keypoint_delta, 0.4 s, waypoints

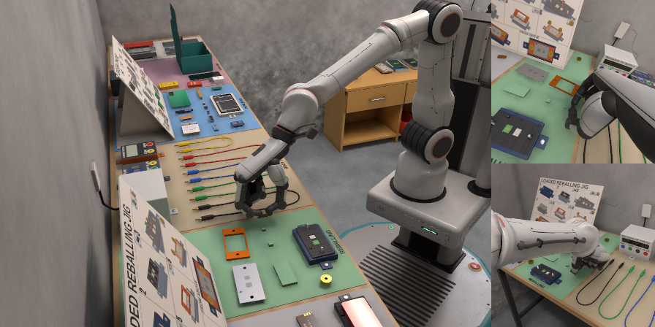R 18 694 865, 11 94 -32, -97 4 -23, 0, tips 24 52 154, 26 81 156, 9 64 89, -14 60 80, -31 59 72. Base. Camera 721, -2 53 85, 100 4 0

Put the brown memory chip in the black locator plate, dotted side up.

R554483464500500499500500500t501507497i501494498m500500500r500501499l501500500 B500500500
